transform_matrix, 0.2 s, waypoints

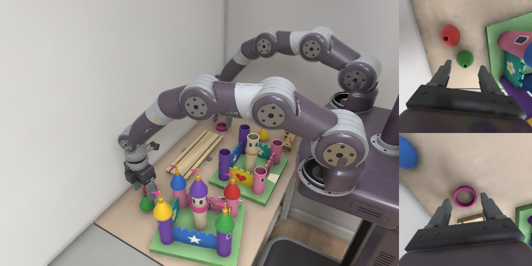R 562 -240 38, 1 0 -100, -99 16 -1, 69. L 571 308 81, -1 0 -100, -99 16 1, 64. Base. Camera 62 745 784, 44 -68 -59, -85 -52 -3
right matrix: -0.160 -0.987 0.006 0.562 -0.987 0.160 -0.002 -0.240 0.001 -0.006 -1.000 0.038; gripper: 0.069
left matrix: -0.164 -0.986 -0.014 0.571 -0.987 0.164 0.001 0.308 0.001 0.014 -1.000 0.081; gripper: 0.064
base: 0.000 0.000 0.000

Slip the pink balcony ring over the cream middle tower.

right matrix: -0.161 -0.987 0.005 0.562 -0.987 0.161 -0.003 -0.240 0.002 -0.006 -1.000 0.038
left matrix: -0.164 -0.986 -0.009 0.571 -0.987 0.164 0.004 0.311 -0.002 0.010 -1.000 0.079
